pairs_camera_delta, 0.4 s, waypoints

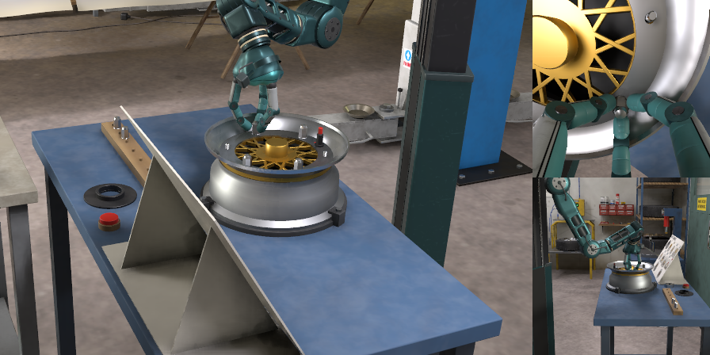R -21 -110 1785, -5 90 43, -67 -35 66, 16, tips 0 -16 152, 14 8 153, -15 9 153. Base. Camera 813, 4 -90 -44

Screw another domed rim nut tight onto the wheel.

position x=+0 y=+0 z=+0 rotation rx=+0.1 ry=-0.5 rz=-0.4 grip=-16 thumb thumb_x=+0 thumb_y=+2 thumb_z=+0 index index_x=-3 index_y=-2 index_z=-1 middle middle_x=+1 middle_y=-1 middle_z=+0 | base forward=+0 left=+0 turn_left=+0.0
